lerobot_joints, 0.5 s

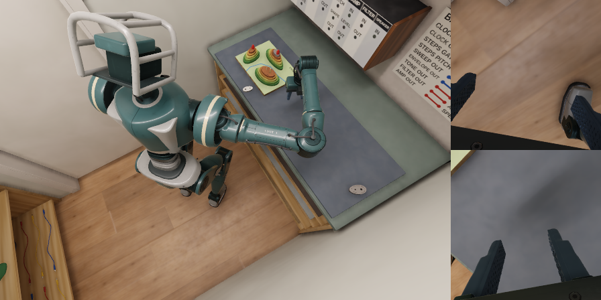R joints 96 89 -91 108 -89 91 -3, 374 -457 914, 6 2 -100, 38 -93 1, 50. L joints 20 35 -113 48 -148 10 -102, 153 362 340, 0 1 -100, 0 -100 -1, 110. Torso joints 321. Base. Camera -278 -442 1773, 33 21 -92, 35 -93 -8
{"right_j1.pos": 95.6, "right_j2.pos": 89.4, "right_j3.pos": -90.9, "right_j4.pos": 108.4, "right_j5.pos": -88.7, "right_j6.pos": 91.1, "right_j7.pos": -3.2, "right_grip.pos": 46, "left_j1.pos": 20.0, "left_j2.pos": 35.5, "left_j3.pos": -113.4, "left_j4.pos": 48.2, "left_j5.pos": -148.2, "left_j6.pos": 10.4, "left_j7.pos": -102.4, "left_grip.pos": 100, "t1.pos": 320.8, "forward.pos": 0.0, "left.pos": 0.0, "turn_left.pos": 0.0}

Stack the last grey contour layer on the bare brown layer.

{"right_j1.pos": 100.7, "right_j2.pos": 110.7, "right_j3.pos": -93.6, "right_j4.pos": 105.7, "right_j5.pos": -92.4, "right_j6.pos": 91.8, "right_j7.pos": 2.4, "right_grip.pos": 46, "left_j1.pos": 20.1, "left_j2.pos": 35.3, "left_j3.pos": -113.6, "left_j4.pos": 48.1, "left_j5.pos": -148.0, "left_j6.pos": 10.3, "left_j7.pos": -102.4, "left_grip.pos": 100, "t1.pos": 321.1, "forward.pos": 0.3, "left.pos": 0.0, "turn_left.pos": 0.0}
